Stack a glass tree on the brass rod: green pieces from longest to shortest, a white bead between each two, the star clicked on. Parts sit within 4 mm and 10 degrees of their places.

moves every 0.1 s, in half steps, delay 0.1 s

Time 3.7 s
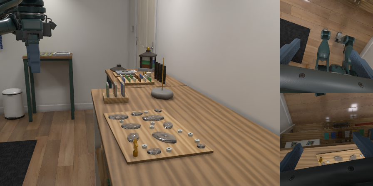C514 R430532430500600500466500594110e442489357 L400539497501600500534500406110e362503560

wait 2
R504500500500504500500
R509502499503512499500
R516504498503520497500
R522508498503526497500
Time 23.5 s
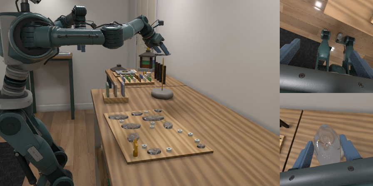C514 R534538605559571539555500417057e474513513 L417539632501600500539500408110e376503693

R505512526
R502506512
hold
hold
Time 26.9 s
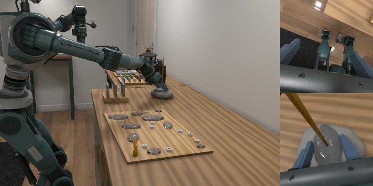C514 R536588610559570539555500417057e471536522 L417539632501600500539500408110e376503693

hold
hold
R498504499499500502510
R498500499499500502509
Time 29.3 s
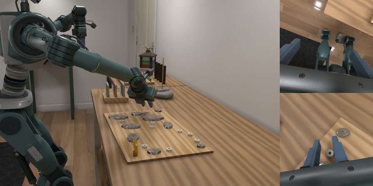C514 R511589532527571566593500462026e442523453 L417539632501600500539500408110e376503693

R497506486
hold
hold
hold
R499508502
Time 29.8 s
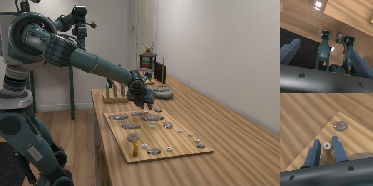C514 R511590529526571566593500463026e441522452 L417539632501600500539500408110e376503693

R497514503
R497518501
R500518500
R500514500
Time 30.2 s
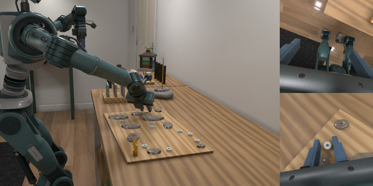C514 R510593530526571566593500463026e441523452 L417539632501600500539500408110e376503693

R500508500
R500504500
hold
hold
R500504500500500500474
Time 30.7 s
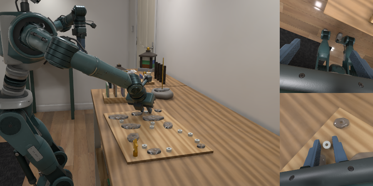C514 R510594530527570566593500463026e442524453 L417539632501600500539500408110e376503693

hold
hold
hold
hold
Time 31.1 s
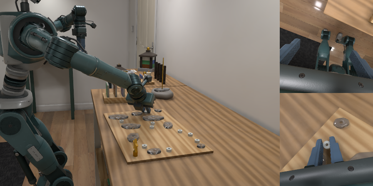C514 R510594530527570566593500463015e441524452 L417539632501600500539500408110e376503693

hold
R500494500
R499482502
R503456510500502500500
R507438520498504499500
R513432542500510500500
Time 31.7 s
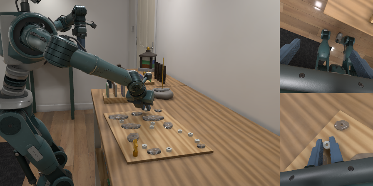C514 R510590530527570566593500462015e441522452 L417539632501600500539500408110e376503693

R520434564500516500500
R524434576500518500500
R525434579500520500500
R525434579502522501500e549486543
